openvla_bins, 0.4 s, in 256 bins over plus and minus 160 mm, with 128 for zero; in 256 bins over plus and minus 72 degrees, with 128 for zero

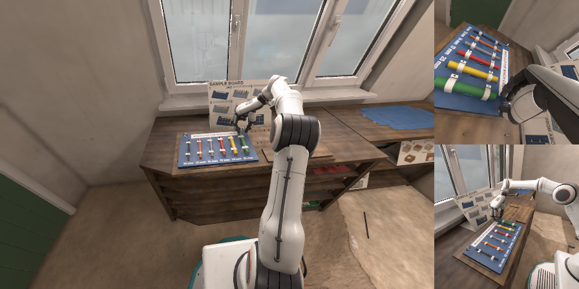R 152 -90 861, 0 75 66, -98 -13 15, 23, tips 21 44 177, 34 89 178, 9 89 178, -14 57 93, -30 55 85. Base. Head -7 42. Camera 578, 0 -74 -67

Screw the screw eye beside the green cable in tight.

129 129 128 128 128 128 35 128 131 128 128 127 128 128 127 128 128 128 128 128 128 128 128 128 128 128 128
